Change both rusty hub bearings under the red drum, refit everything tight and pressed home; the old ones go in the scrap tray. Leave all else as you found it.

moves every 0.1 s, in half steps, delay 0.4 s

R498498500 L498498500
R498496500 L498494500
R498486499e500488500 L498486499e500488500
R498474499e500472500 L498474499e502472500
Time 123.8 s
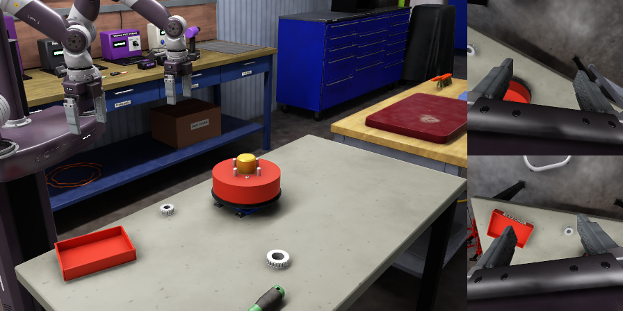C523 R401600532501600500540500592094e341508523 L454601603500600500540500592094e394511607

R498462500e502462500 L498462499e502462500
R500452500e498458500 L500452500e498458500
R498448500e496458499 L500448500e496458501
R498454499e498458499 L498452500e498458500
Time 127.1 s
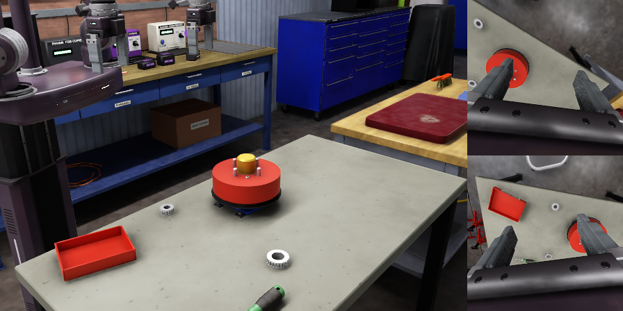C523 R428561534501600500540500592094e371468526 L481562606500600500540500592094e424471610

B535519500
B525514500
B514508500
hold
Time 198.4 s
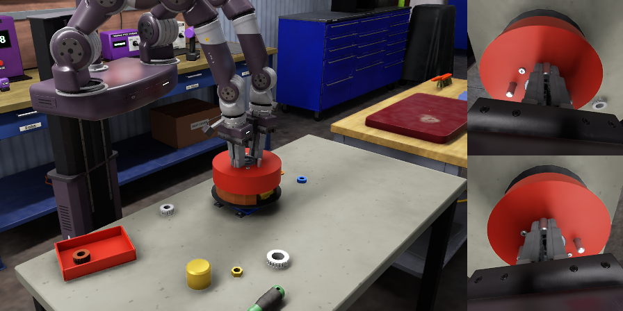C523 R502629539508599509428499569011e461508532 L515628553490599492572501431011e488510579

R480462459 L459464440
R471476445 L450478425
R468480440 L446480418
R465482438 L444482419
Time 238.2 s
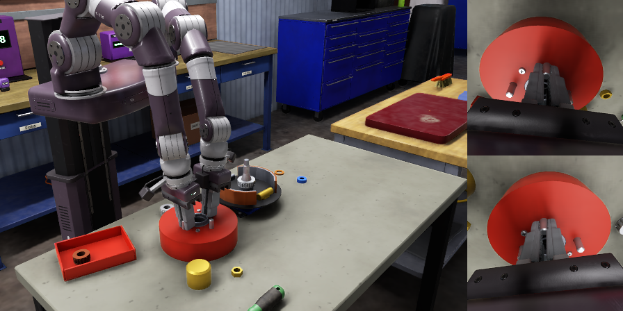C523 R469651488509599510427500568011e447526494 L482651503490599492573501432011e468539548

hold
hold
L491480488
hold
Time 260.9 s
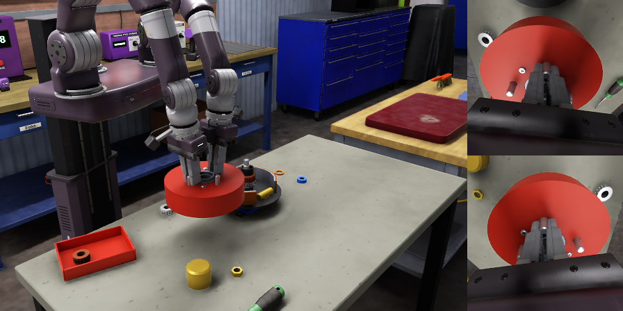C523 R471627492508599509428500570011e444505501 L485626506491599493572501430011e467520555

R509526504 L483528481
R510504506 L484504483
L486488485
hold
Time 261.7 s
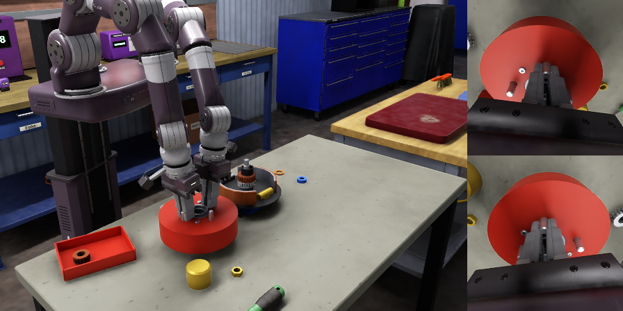C523 R469645488508599509428499570011e447521495 L482645502491599492572501430011e467535549

R514504509 L488504484
R514502509 L488502484
R514500509 L489502486
R514500509 L489500486
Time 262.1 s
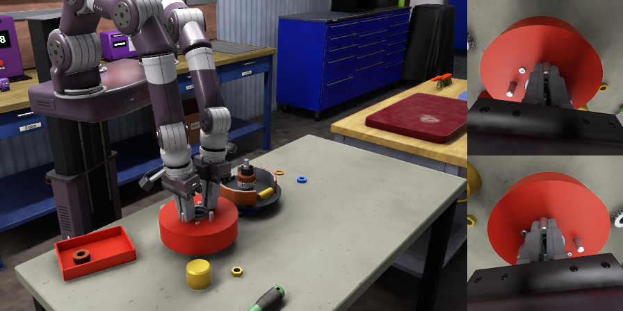C523 R469648488508599509428499570011e447523495 L482647503491599492572501430011e467537549

R514498509 L489500486
R514498507 L489498486
R510496506e500508498 L492496492e498518509
R505496503505500495500e494506491 L497496495
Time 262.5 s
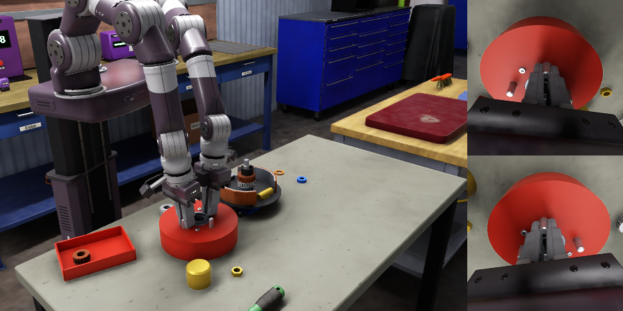C523 R469652488508599509428499570011e448527494 L483651502491599492572501430011e468541548

R504496501e492504494 L497496497
Re493504496
hold
hold
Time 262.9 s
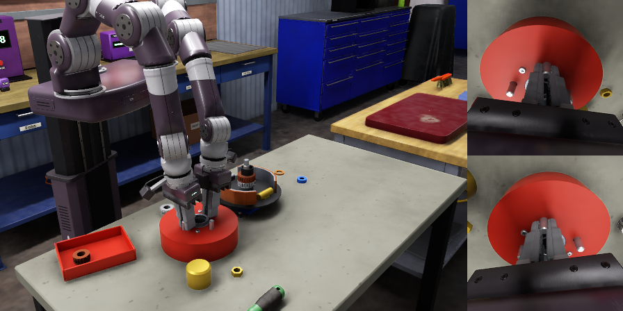C523 R469652488509599509428500570011e448528494 L483652502491599491572500430011e467543549

R504498501503500497514 L497496497497500503521
hold
L498498500497500503500
hold
L499494504
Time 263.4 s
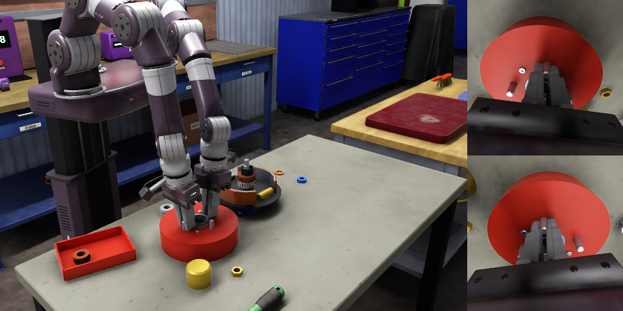C523 R469652488509599509428500570011e447528494 L483652502491599491572500430014e467543549

L501486504
L503476505
L503462505
L504452509
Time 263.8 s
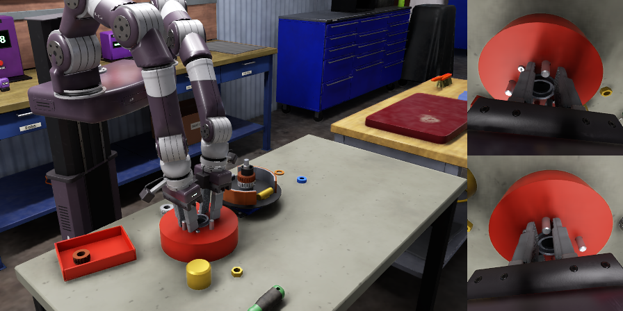C523 R469652488510599511428500570025e447528493 L482652502490599490572500430032e468543550

L512446524500492502500
L520444541502482501500
L533448562505474503500
L542452576505470503500
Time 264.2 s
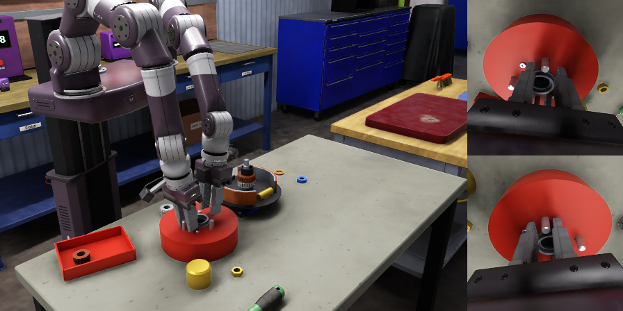C523 R469652488510599511428500570025e447528493 L483646502490599489572500430032e468536551

L544456584510466500500
L545460586518464496500
L547466588521466493500
L549472589519466492500
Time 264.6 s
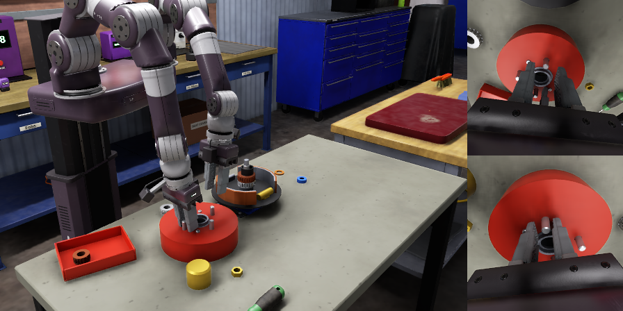C523 R469652488510599511428500570025e447528493 L489634512490599489581502442032e472523559

L549482587512468491500
L546492584504472493500
L536496566501480496500
L523498544499488496500
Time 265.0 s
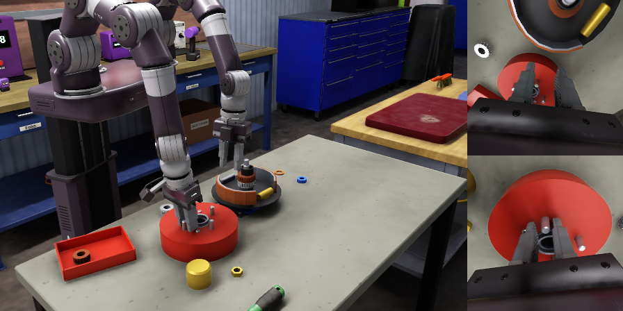C523 R469652488510599511428500570025e447528493 L499626531495600498594504465032e475514567

L511500522500494498500
L502498508
hold
hold
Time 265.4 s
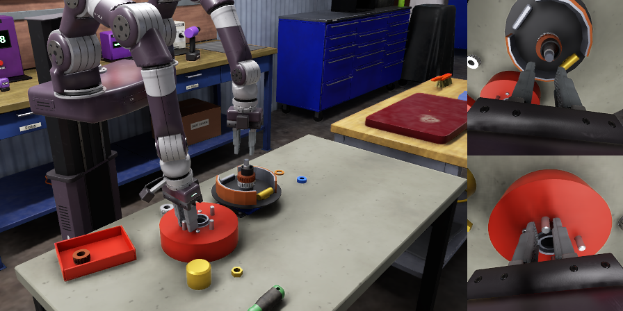C523 R469652488510599511428500570025e447528493 L508625546499600500599501483032e479510575

L500498502500500500525
hold
hold
hold
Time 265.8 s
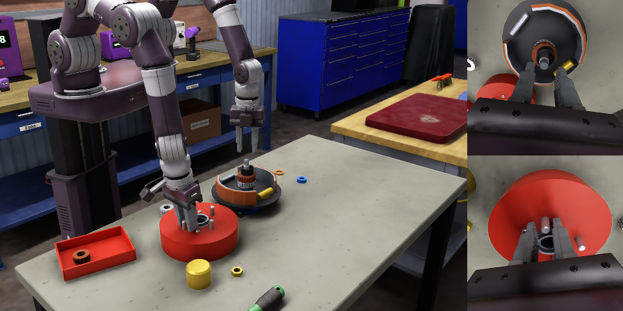C523 R469652488510599511428500570025e447528493 L509625548500600500599500485032e479510575

L499504502
L499526502500498498500
L500548502
L500558502500498500500
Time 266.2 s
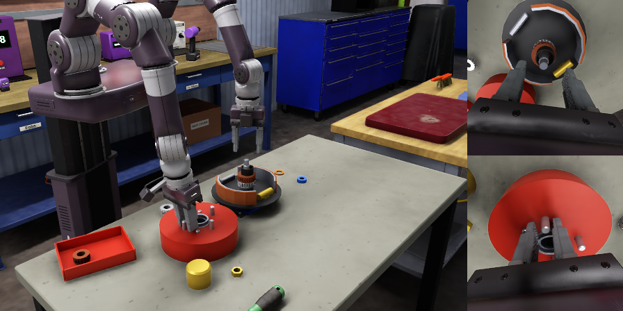C523 R469652488510599511428500570025e447528493 L509625548500600500599500485057e480510575

L499558502
L497544503
L499528502
L499512502
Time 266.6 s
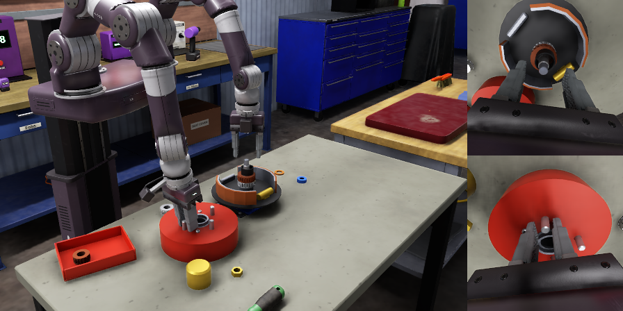C523 R469652488510599511428500570025e447528493 L509632547500600500599500486057e482518573

L499502502
hold
hold
R499498502500500500507 L499498502500500500460
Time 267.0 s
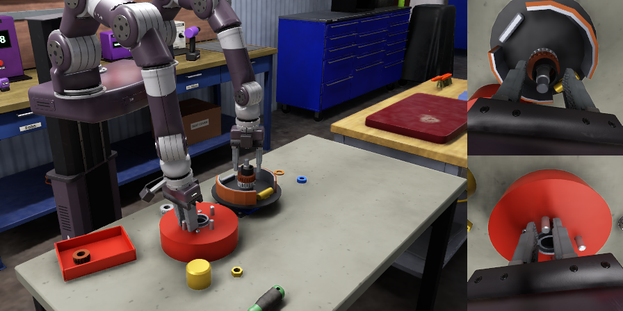C523 R469652488510599511428500570025e447528493 L509641548500600500599500486057e484523571

L499498502500500500460
L499498502500500500460
L499498502500500500490
R499496502 L500492500500500500490
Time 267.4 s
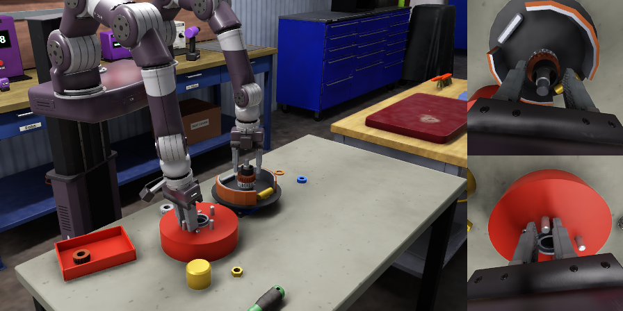C523 R469652488510599511428500570026e447528493 L509641548500600500599500486057e484523571

R498488500 L500462500500500500490
R496478499 L499432502
R493462497 L499422506
R494452501 L503426514500500500500
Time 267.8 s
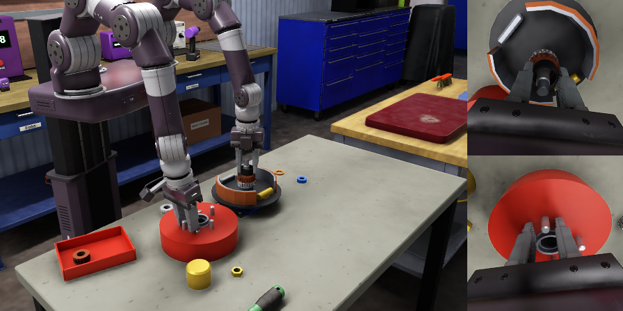C523 R469652488510599511428500570032e447528493 L509641548500600500599500486037e484523571

R506450515500500502500 L515448529
R518452533501500504500 L528472549
R535462553501500504500 L543490568
R546470574501500506500 L550498583
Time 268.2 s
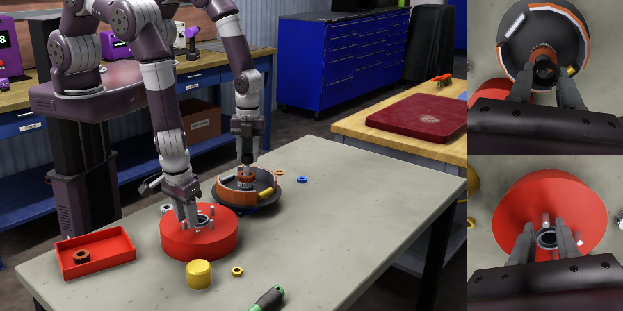C523 R469646487511599511428500570032e445521494 L509628548500600500599500486037e480511575

R550474583502500508500 L554498590
R550474583500500508500 L554498592
R550474581496498511500 L552500591
R550474581493498514500 L551500589
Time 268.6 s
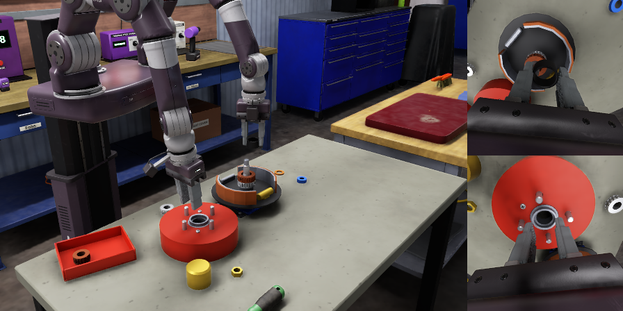C523 R474637496508599511428498570032e451513502 L517622560499600500599501486037e485508584

R552474580490500511500 L550500585
R551476578487500507500 L545500580
R552478580491500504500 L534498560
R553482580494500499500 L522498540
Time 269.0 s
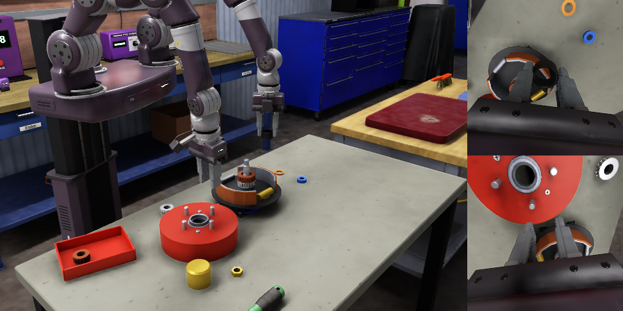C523 R486631514501600509428494569032e461509516 L528623579499600499599501486037e492509596

R550488575497500495500 L510498518
R547494569500502492500 L501498504
R537496553
R523498536
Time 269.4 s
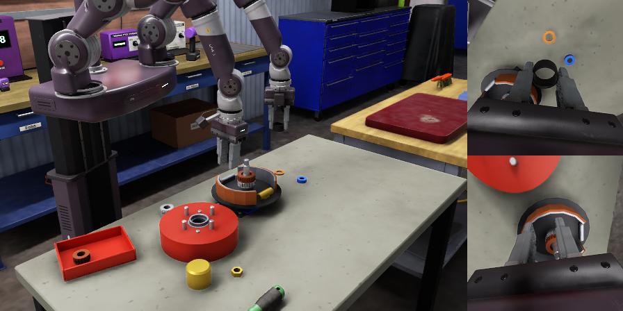C523 R498626532496600501428496569032e465509532 L538623595499600499599500486037e496511604

R510498518501500498500
hold
hold
hold
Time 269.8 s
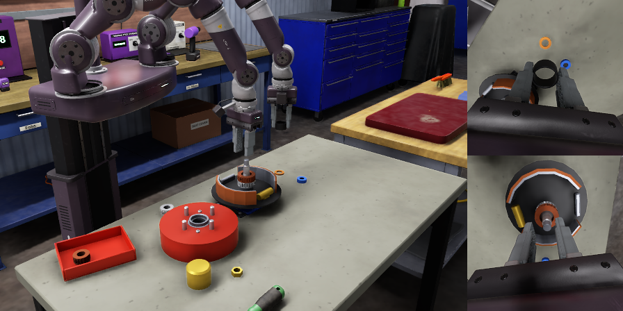C523 R508625546499600499428500570032e467512540 L539623596500600500599500486037e496511604

hold
hold
R497498495 L495496497
L495496495
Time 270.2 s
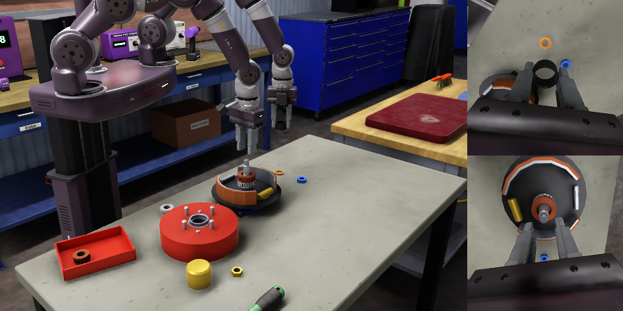C523 R508625547500600500428500570032e467512540 L539623596500600500599500486037e496511604

hold
hold
hold
R498500499502500500540
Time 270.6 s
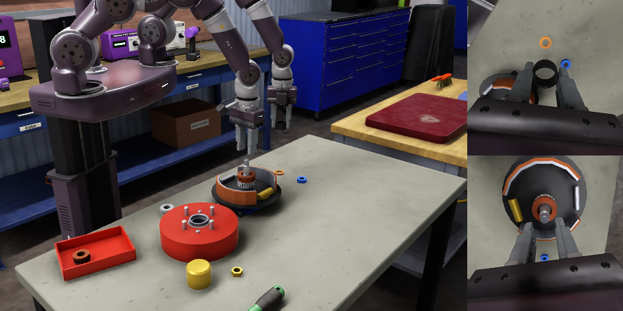C523 R508625547500600500428500570032e467512540 L538623596500600500599500486037e496511604

R498500499502500500540
R496498499500500500528
hold
R498506499
R498528499
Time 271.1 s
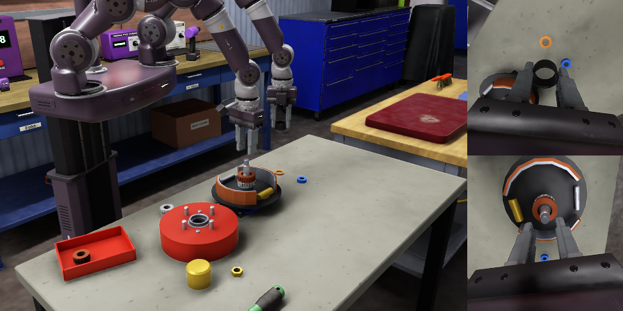C523 R508626547500600500429500570062e467512539 L538623596500600500599500486037e496511604

R498548499
R498558499
R498558500
R496552499
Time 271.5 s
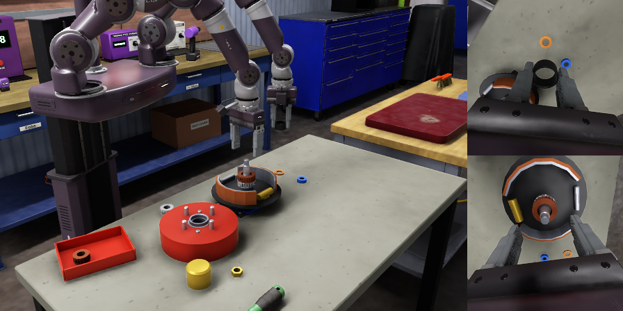C523 R508627547500600500428500570075e468514540 L538623596500600500599500486037e496511604

R498542499
R498532499
R496520499
hold
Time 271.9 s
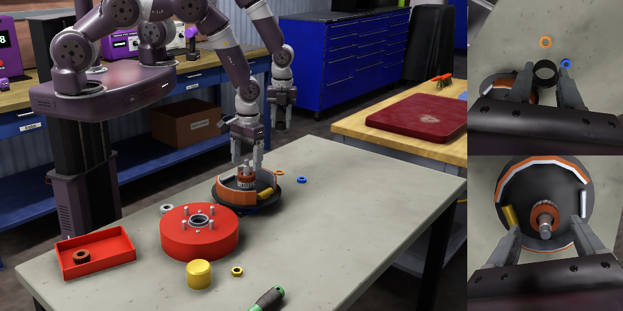C523 R508640547499600500428499570075e471525540 L538623596500600500599500486037e496511604

R498500499
hold
hold
R496498501500500500460
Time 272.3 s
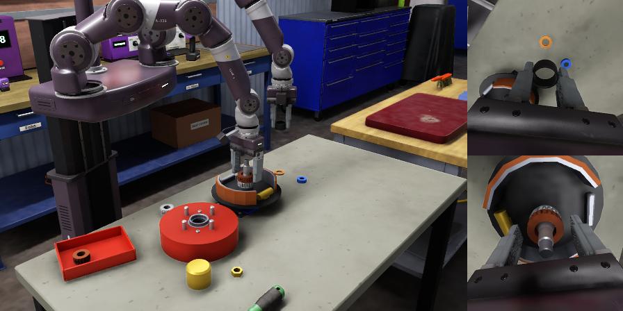C523 R508646547500600500428500570075e472529540 L538623596500600500599500486037e496511604

R496498501500500500460
R498498499500500498460
R498498499500500498490
R498494499500500500490
R498486499500500500490
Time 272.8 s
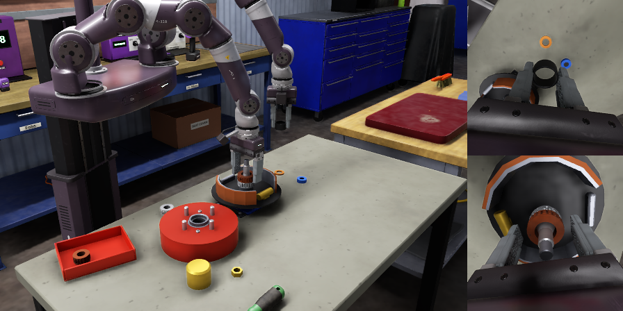C523 R508646547500600500428500570057e472529541 L538623596500600500599500486037e496511604

R498474499
R498462499
R496450499
R496434499
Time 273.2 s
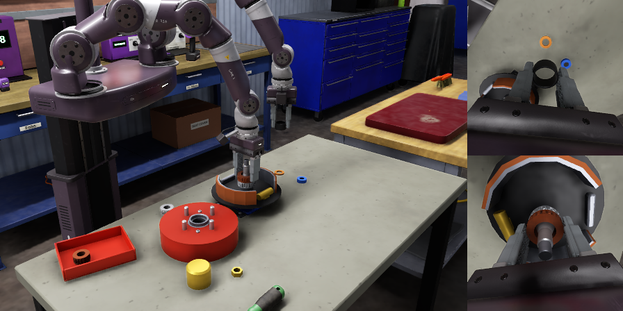C523 R508646547500600500428500570054e472528541 L538623596500600500599500486037e496511604

R495422497
R492426492500502502500
R483444481500504502500 L492498492
R467468463500506500500 L479496470
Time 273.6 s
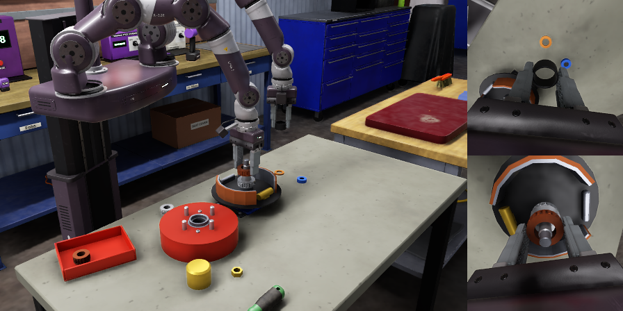C523 R508637547500600500428500570054e470519540 L538623596500600500599500486037e496511604

R450486444500510500500 L465496448
R436494429500514500500 L455496430
R426502421500514500500 L448496420
R425508423500516500500 L448496416
